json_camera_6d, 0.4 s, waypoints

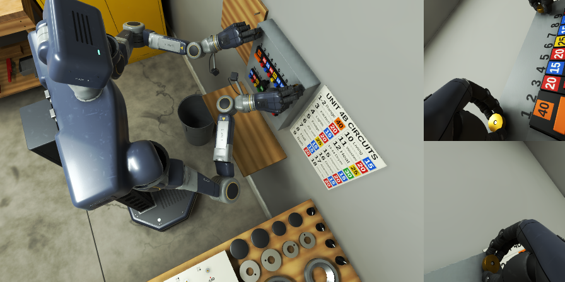R 279 -176 798, 91 -38 19, 33 37 -87, 19, tips 15 30 124, 23 64 125, 6 64 125, -10 42 56, -22 42 51. L 165 -402 891, 91 -38 19, -30 -23 93, 18, tips 16 -32 123, 24 -64 125, 6 -66 125, -10 -43 56, -22 -42 51. Base. Camera 1989, 3 -39 -92
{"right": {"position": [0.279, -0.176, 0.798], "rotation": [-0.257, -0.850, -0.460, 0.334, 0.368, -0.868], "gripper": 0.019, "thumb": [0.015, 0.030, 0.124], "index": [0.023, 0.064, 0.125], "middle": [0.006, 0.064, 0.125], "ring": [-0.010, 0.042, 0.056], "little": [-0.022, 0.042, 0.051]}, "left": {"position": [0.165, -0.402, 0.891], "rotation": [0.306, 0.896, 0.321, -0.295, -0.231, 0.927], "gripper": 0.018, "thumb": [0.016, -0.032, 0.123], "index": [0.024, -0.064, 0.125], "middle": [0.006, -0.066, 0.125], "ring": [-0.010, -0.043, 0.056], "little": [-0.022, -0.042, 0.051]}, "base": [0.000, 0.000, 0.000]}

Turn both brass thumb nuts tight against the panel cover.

{"right": {"position": [0.276, -0.179, 0.796], "rotation": [0.097, -0.245, -0.965, 0.409, 0.893, -0.186], "gripper": 0.004, "thumb": [0.019, 0.054, 0.115], "index": [0.022, 0.053, 0.122], "middle": [0.005, 0.051, 0.120], "ring": [-0.010, 0.044, 0.055], "little": [-0.021, 0.041, 0.051]}, "left": {"position": [0.163, -0.406, 0.890], "rotation": [0.101, 0.649, 0.754, -0.417, -0.660, 0.625], "gripper": 0.003, "thumb": [0.017, -0.056, 0.114], "index": [0.022, -0.049, 0.120], "middle": [0.006, -0.052, 0.120], "ring": [-0.011, -0.043, 0.056], "little": [-0.021, -0.041, 0.051]}, "base": [0.000, 0.000, 0.000]}
